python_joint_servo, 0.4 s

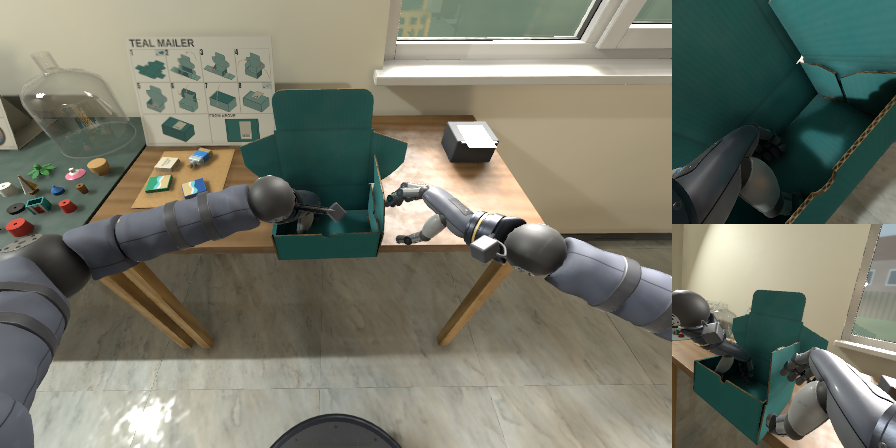R joints 38 66 -55 127 32 -20 66, 490 -117 896, 25 65 -72, 83 24 51, 57, tips 15 11 124, 21 83 126, 4 82 125, -12 83 122, -28 86 109. L joints 65 33 -78 107 37 -74 61, 551 61 797, 2 -1 -100, -97 23 -2, 61, tips 14 -8 124, 21 -84 125, 4 -84 125, -13 -86 122, -28 -87 109. Torso joints 590. Base. Head 0 49. Camera 126 -1 1299, 66 0 -75, 0 -100 0
right.servo_j([0.670, 1.160, -0.963, 2.223, 0.564, -0.341, 1.151])
right.gripper.move(0.057)
right.move_thumb(0.015, 0.011, 0.124)
right.move_index(0.021, 0.083, 0.126)
right.move_middle(0.004, 0.082, 0.125)
right.move_ring(-0.012, 0.083, 0.122)
right.move_little(-0.028, 0.086, 0.109)
left.servo_j([1.138, 0.576, -1.359, 1.867, 0.645, -1.292, 1.072])
left.gripper.move(0.061)
left.move_thumb(0.014, -0.008, 0.124)
left.move_index(0.021, -0.084, 0.125)
left.move_middle(0.004, -0.084, 0.125)
left.move_ring(-0.013, -0.086, 0.122)
left.move_little(-0.028, -0.087, 0.109)
torso.move(0.590)
base.move(0.000, 0.000, 0.000)
head.move(0.000, 0.851)

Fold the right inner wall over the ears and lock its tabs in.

right.servo_j([0.680, 1.147, -0.969, 2.212, 0.572, -0.346, 1.146])
right.move_index(0.021, 0.084, 0.125)
right.move_middle(0.004, 0.083, 0.125)
left.servo_j([1.117, 0.581, -1.373, 1.866, 0.607, -1.270, 1.084])
left.move_thumb(0.015, -0.009, 0.124)
left.move_little(-0.028, -0.088, 0.109)
